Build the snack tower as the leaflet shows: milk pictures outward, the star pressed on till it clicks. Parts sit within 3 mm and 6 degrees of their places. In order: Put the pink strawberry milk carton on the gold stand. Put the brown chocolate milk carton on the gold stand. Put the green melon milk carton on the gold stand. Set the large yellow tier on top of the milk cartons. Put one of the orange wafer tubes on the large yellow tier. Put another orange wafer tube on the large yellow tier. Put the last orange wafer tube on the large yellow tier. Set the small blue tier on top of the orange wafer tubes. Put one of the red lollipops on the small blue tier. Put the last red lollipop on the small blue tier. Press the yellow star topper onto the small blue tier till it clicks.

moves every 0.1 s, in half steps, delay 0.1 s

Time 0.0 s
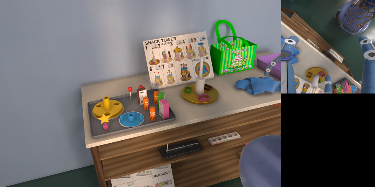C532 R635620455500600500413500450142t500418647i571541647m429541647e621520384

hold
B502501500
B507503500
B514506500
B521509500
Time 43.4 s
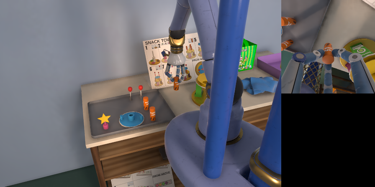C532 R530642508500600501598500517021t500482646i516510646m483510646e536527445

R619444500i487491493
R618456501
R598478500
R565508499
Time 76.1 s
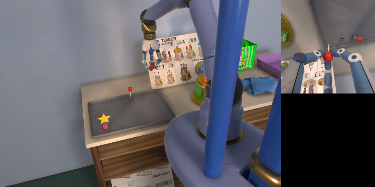C532 R501629523504600499413504550020t500483646i515509647m483509646e538538461

R615454486495500493500
R615452486495500493500
R612450486494500492500
R612448486494500492500
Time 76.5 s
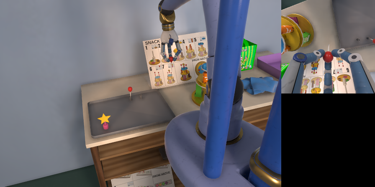C532 R525618520509600496414509550020t500483646i515509647m484509646e548530452

R612446486495500493500
R611446485495500493500
R609452486495500493500
R603464488495500493500
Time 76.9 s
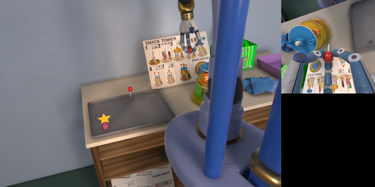C532 R548607517513599493414514549020t500483646i515509647m483509646e555525444

R577488491
R546508494
R523512498t500508496i490493495m509494496
Rt500506497i492494496m507495497
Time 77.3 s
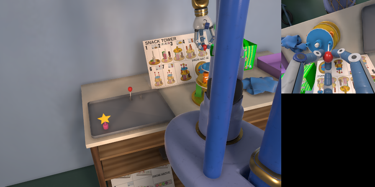C532 R563605515515599491414517549020t500483646i515509647m483509646e559524441

hold
Rt500507497
hold
hold
R500500497507500504500
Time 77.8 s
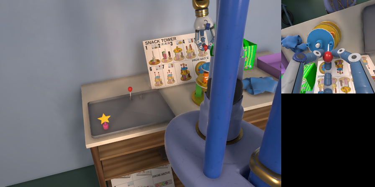C532 R563606515515598491415517549020t500482646i515509647m483509646e559524442

R499500494514500509500
R502500491514500511500
R501502493511500512500
R501506496506500508500
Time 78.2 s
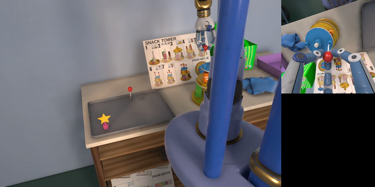C532 R563606514510599498414509550020t500482646i515509647m483509646e559522437

R501508498
R502512501502500501500
R500516500
R500518500
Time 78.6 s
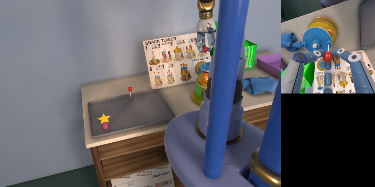C532 R563608514506600502414505550020t500482646i515509647m483509646e559521435

R500520500
R500522500
R498522499
R498516499
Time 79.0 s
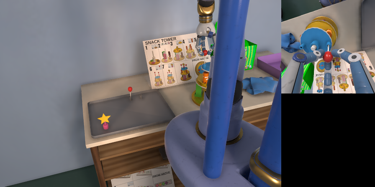C532 R563612514506600502414505550020t500482646i515509647m483509646e560522436

hold
hold
hold
Rt500504498i496497498m504498498
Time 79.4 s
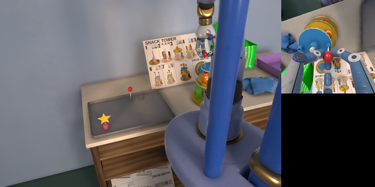C532 R563614514506600502414505550021t500482646i515509647m483509646e560522437

Rt500501500i499500500m501500500
Rt500499500i501500500m499500500
Rt500498500i501501500m498501500
Rt500498500i502501500m498501500
Rt500497500i503501500m498501500
Rt500492500i508504500m493504500
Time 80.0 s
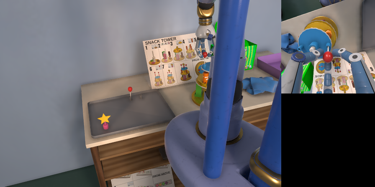C532 R563614514506600502414505550025t500480647i517510647m481511646e560522437

Rt500492500i508504500m494504500
Rm496503500
hold
hold
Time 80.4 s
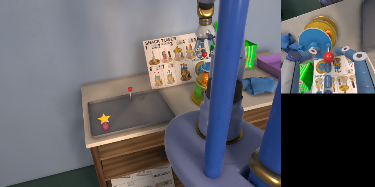C532 R563614514506600502414505550041t500471647i525514647m475514646e560522437

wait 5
R500490500
R500472500
R492456501
R477448502
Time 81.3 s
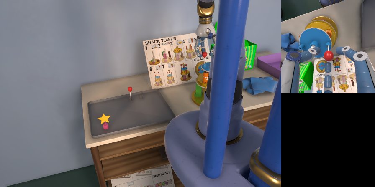C532 R563612514506600502414504550042t500471647i525515647m475514646e559522436

R448464504
R411494505
R387526505
R378544506499500502500
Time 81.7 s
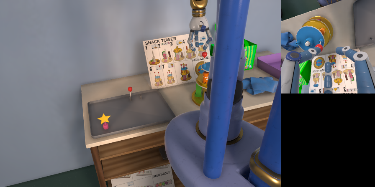C532 R552605514506600502414505550042t500471647i525515647m475514646e556521435

R377554508
R380560508499500504500e478524549
R382562509
R384562509502500504500
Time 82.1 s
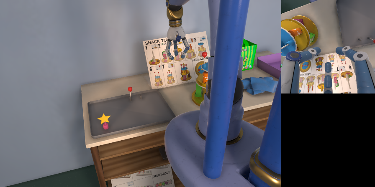C532 R526616516506600501414504550042t500471647i525515647m475514646e550525444

R383564510502500504500
R383566510501500506500
R386568513
R386570513
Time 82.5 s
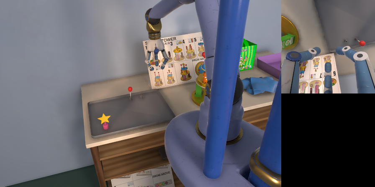C532 R500630518503600500414503550042t500471647i525515647m475514646e541534456

R386572515502500504500
R388572517501500506500
R403564514
R426550512
